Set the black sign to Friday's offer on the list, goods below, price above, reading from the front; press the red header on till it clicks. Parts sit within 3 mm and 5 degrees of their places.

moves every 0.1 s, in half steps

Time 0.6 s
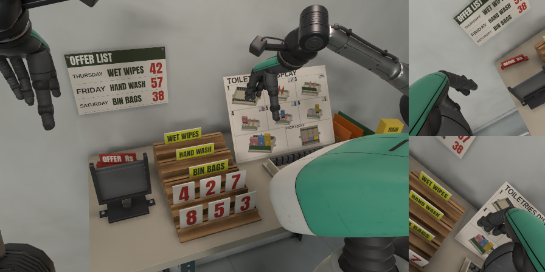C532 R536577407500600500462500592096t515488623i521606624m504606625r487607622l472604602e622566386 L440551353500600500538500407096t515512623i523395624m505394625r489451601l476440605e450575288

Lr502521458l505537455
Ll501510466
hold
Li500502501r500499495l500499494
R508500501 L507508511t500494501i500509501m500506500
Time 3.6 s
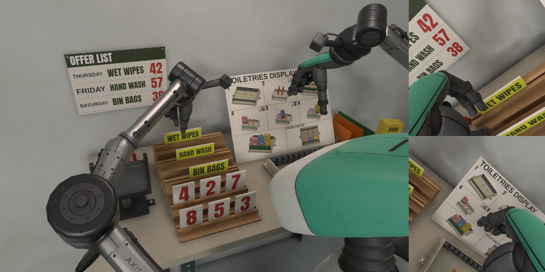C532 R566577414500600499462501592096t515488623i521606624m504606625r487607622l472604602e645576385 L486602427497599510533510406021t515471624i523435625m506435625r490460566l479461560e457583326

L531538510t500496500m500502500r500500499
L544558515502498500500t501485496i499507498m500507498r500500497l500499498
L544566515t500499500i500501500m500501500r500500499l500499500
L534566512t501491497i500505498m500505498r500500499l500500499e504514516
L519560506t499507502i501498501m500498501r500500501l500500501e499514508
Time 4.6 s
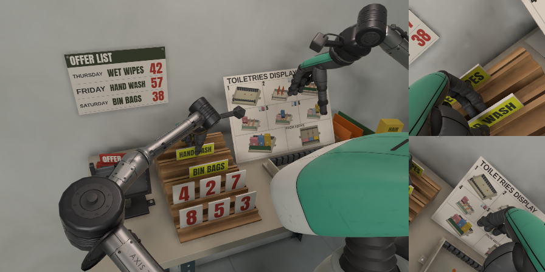C532 R566577414500600499462501592096t515488623i521606624m504606625r487607622l472604602e645575385 L496624430497599510533511406016t515469624i524438625m506438625r490460566l479461559e457589331

hold
hold
hold
L500496498
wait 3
Lt500495500i500504500m500504500
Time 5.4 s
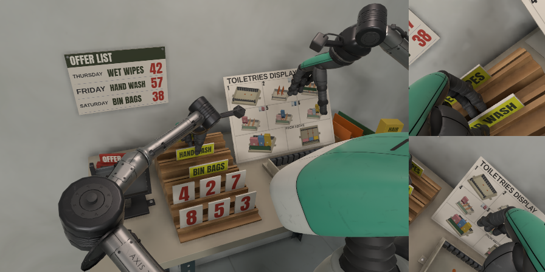C532 R566577414500600499462501592096t515488623i521606624m504606625r487607622l472604602e645575385 L495624430497599510533511406016t515469624i524438625m506438625r490460566l479461559e457588331

hold
Lt500495500i500505500m500504500
Lt500496500i500505500m500504500
Lt500496500i500505500m500504500
Lt500496500i500505500m500505500
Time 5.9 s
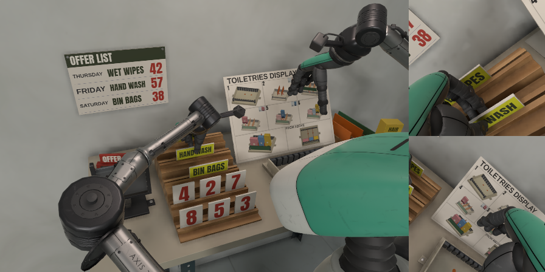C532 R566577414500600499462501592096t515488623i521606624m504606625r487607622l472604602e645575385 L495624430497599511533511406002t515462625i524445626m506445625r490460566l479461559e457588331

Lt500501500i500505500m500505500
Lt501497499i499502499m500501499
Lt501491497i499503498m500501498r500500499l500500499
Lt502485495i498504498m500503498r500500497l501500497
Li499505498m500504498
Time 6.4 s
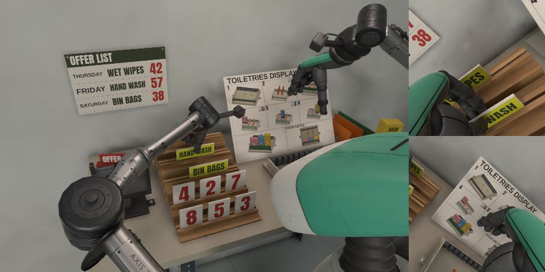C532 R566577414500600499462501592096t515488623i521606624m504606625r487607622l472604602e645575385 L495624430497599510533511406000t515460624i524446626m506445625r490460564l479461557e457588331

Li498506498m499506498r500500497l501499497
Lt501488496i499507497m499506497r500500497
Ll500500498
Lr500500497l500500498
L500494500
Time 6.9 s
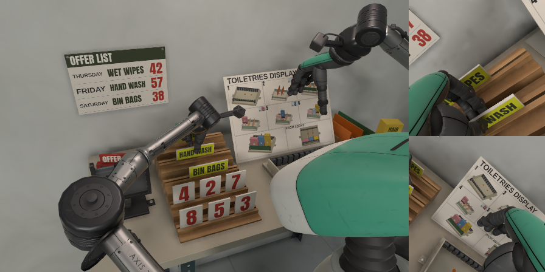C532 R566577414500600499462501592096t515488623i521606624m504606625r487607622l472604602e645575385 L495624430497599510533511406000t515461624i524447625m506446625r490460560l479460554e457588331

L500472500i498506498r500499497l500499498
L498444498
L493412493
L484396486r500499499l500499498
L467394474e503464477
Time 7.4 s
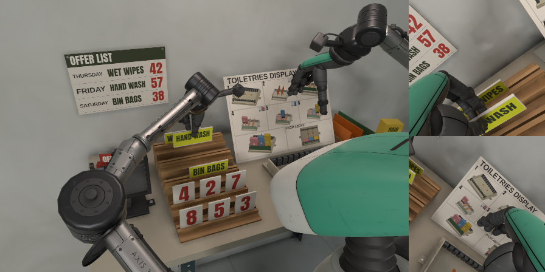C532 R566577414500600499462501592096t515488623i521606624m504606625r487607622l472604602e645575385 L493606428497599511533511406000t515461624i524446625m506446625r490459557l478458551e459584330

L445408460e489472461
L425430447r499499499e473486447
L414454438498500500500
L407476433
L405492429
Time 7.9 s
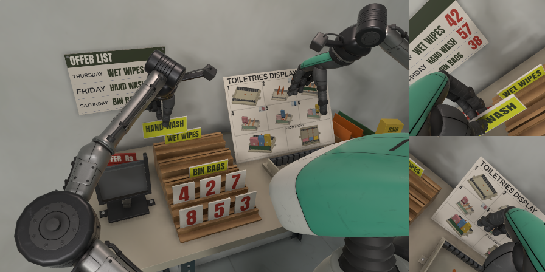C532 R566577414500600499462501592096t515488623i521606624m504606625r487607622l472604602e645575385 L473593414496599510533511406000t515461624i524446625m506446625r490458556l478458551e452582317

L403502429
L405504431e465530426
L409506435e473524429
L420504439
L438502453
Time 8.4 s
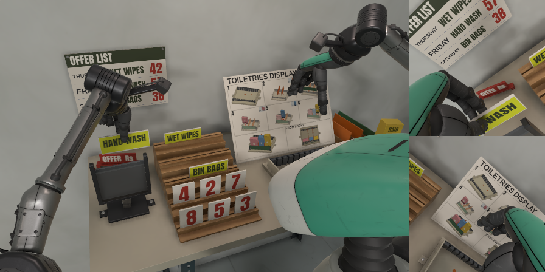C532 R566577414500600499462501592096t515488623i521606624m504606625r487607622l472604602e645576385 L451594398496599510533511406000t515461624i524446625m506446625r490458556l478458551e443590299

L458502469498502500500
L478500485
hold
hold
hold
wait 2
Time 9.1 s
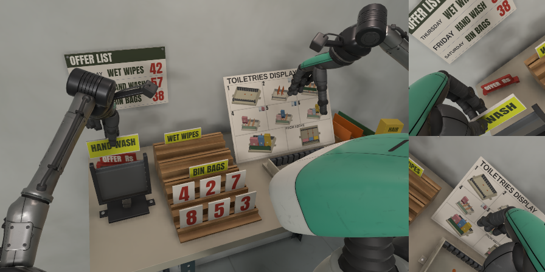C532 R566577414500600499462501592096t515488623i521606624m504606625r487607622l472604602e645576385 L447594395496599509532510406000t515461624i524446625m506446625r490458556l478458551e442592296

L502504500500498498500
L504508500
L504512500501500496500
L504512498501500496500
L502510498
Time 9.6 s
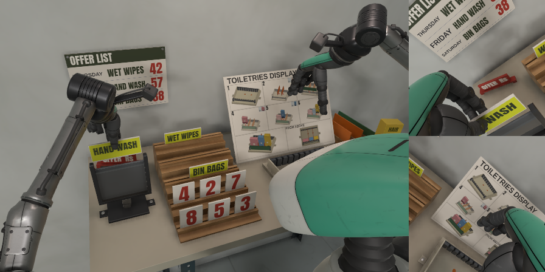C532 R566577414500600499462501592096t515488623i521606624m504606625r487607622l472604602e645576385 L447597395499600510533510406000t515461624i524446625m506446625r490458556l478458551e442593295

L502510498500500498500
L502510498
L502512498
L502512498
L502512500
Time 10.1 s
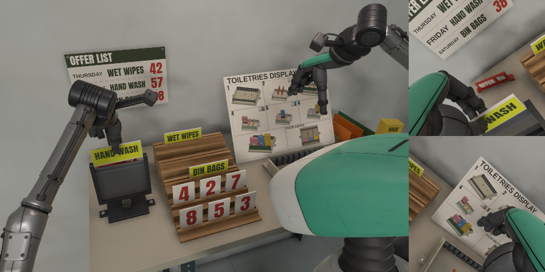C532 R566577414500600499462501592096t515488623i521606624m504606625r487607622l472604602e645576385 L448599395500600510533509406000t515461624i524446625m506446625r490458556l478458551e441594294

L502512500
L500512498
L500510498
L500510498
L502508498
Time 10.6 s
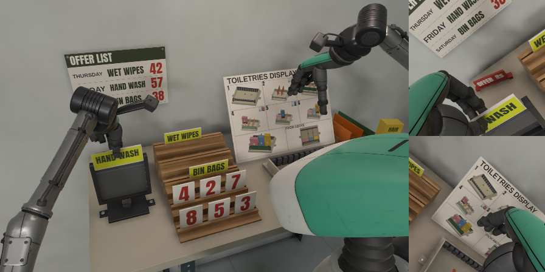C532 R566577414500600499462501592096t515488623i521606624m504606625r487607622l472604602e645576385 L448603395500600510533509406000t515461624i524446625m506446625r490458556l478458551e441596293

L502506498
L500504502
L499502506t500488496m500505498r500499500
L497504506
L499506504
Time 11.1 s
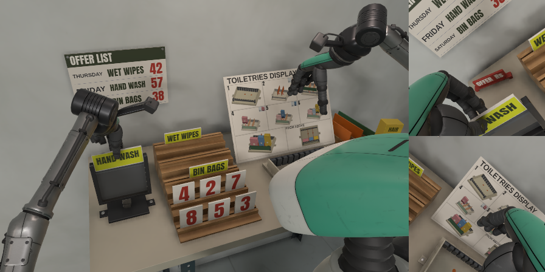C532 R566577414500600499462501592096t515488623i521606624m504606625r487607622l472604602e645576385 L448604396500600510533509406000t514460624i524446625m506446625r490457556l478458551e441596293

L500510500
L502510498
L502512498500500502500
L502512500
L502512500499500504500
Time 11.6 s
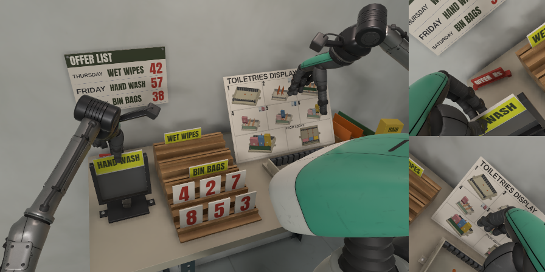C532 R566577414500600499462501592096t515488623i521606624m504606625r487607622l472604602e645576385 L448607396499600510533510406000t514460624i524446625m506446625r490457556l478458551e440597292

L502510498
L502510498
L500512498
L500512500
L500512500
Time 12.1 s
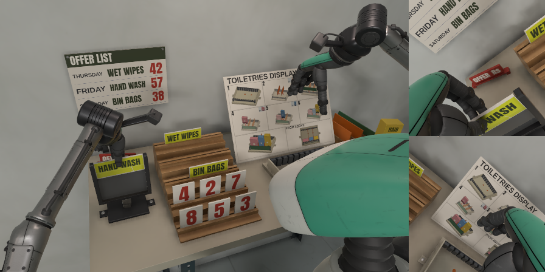C532 R566577414500600499462501592096t515488623i521606624m504606625r487607622l472604602e645576385 L448610396497600509533509406000t514460624i524446625m506446625r490457556l478458551e440598292

L500512500
hold
hold
L500498500
hold
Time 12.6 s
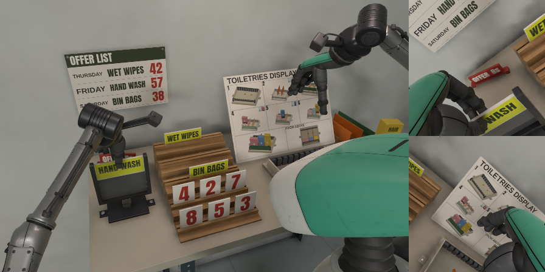C532 R566577414500600499462501592096t515488623i521606624m504606625r487607622l472604602e645576385 L448611396497600509533509406000t514460624i524446625m506446625r490457556l478458551e440599291

hold
hold
L500500498
hold
Lt501492497i499505498m500504498
L502498498t500498499i500501499m500501499
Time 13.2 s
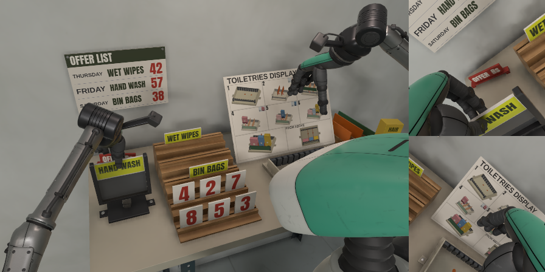C532 R566577414500600499462501592096t515488623i521606624m504606625r487607622l472604602e645576385 L448611396497600509533510406000t514461624i524446625m506446625r490457556l478458551e440599291

Lt500501500i500499500m500499500
L502496500t500501500i500498500m500499500
L500494500t500502500i500498500m500498500
L500494500t500502500i500498500m500497500
L500490500t500506500i500494500m500494500r500501502l500501501
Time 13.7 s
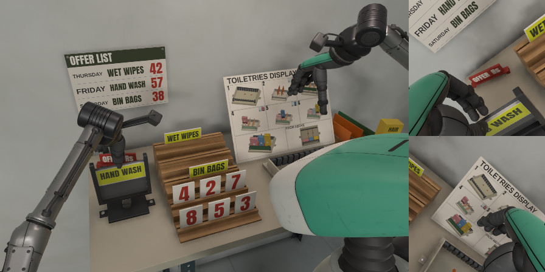C532 R566577414500600499462501592096t515488623i521606624m504606625r487607622l472604602e645576385 L448610395497600509533509406005t514463624i524443625m506443625r490457556l478458551e440599291

L500468500t500508500i500491500m500492500r500502503l500502504
L504442500r500503504l501503504
L518418496r500501506l501501505
L539420491t501502500
L568462483r500500504l500500503
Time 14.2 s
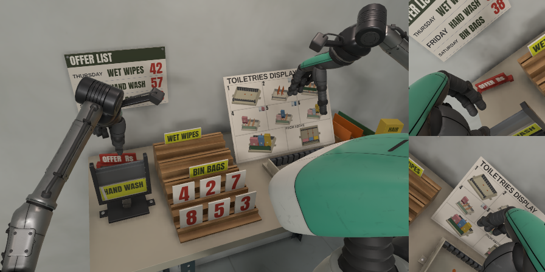C532 R566577414500600499462501592096t515488623i521606624m504606625r487607622l472604602e645576385 L451596395498600509533510406021t514471624i524434625m506435625r490459563l479461557e442593296

L592516477r500500502e501494492
L604548475r500500502l500500502e498500486
L604550475500500500500
L604550475
L604550475
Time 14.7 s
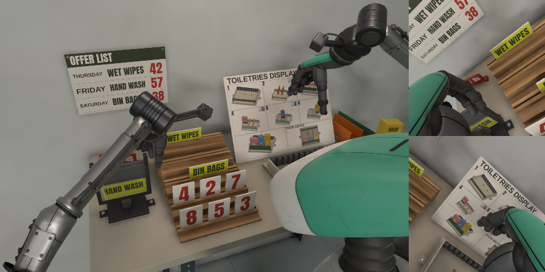C532 R566577414500600499462501592096t515488623i521606624m504606625r487607622l472604602e645575385 L476605389497599510533510406022t515472624i524434625m506435625r490459566l478461559e442593295

L606550477
L604548477
L598546478e512480535
L586540479500500500500e512478533
L565530484e512482529
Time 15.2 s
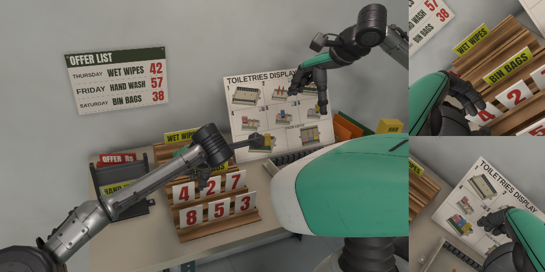C532 R566577414500600499462501592096t515488623i521606624m504606625r487607622l472604602e645576385 L500617383497599510533510406022t515472624i524434625m506435625r490459566l478461559e444589302

L543520489e509488521
L521510493
hold
L502498500
hold
Li500501500
